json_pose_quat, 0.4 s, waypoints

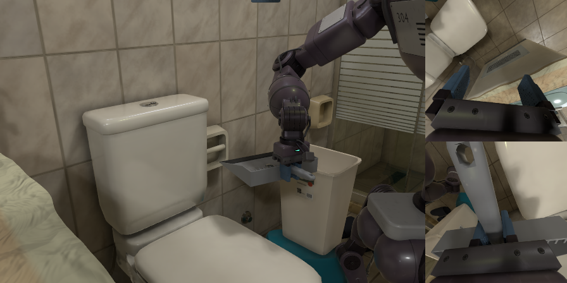R 466 -74 661, 0 2 -100, 88 47 1, 22. L 584 421 1136, 3 0 -100, 0 100 0, 94. Camera 625 876 1105, 7 -94 -33, -100 -6 -2
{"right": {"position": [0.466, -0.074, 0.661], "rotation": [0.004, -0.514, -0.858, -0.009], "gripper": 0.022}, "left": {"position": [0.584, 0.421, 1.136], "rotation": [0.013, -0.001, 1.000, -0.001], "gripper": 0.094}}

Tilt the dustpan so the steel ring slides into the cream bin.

{"right": {"position": [0.429, -0.136, 0.664], "rotation": [0.001, -0.640, -0.768, -0.008], "gripper": 0.000}, "left": {"position": [0.584, 0.421, 1.137]}}
